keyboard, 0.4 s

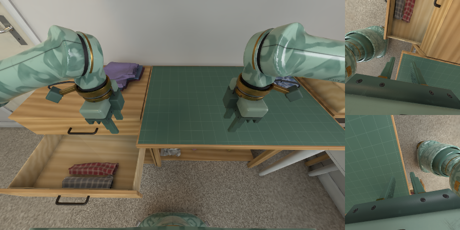R 174 317 225, 0 100 0, -1 0 -100, 40. L -170 321 222, 0 100 -1, 1 1 100, 40. Base. Head 0 52. Camera 1282, 0 78 62, 100 0 0

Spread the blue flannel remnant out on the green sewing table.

B 0 -30 0.0
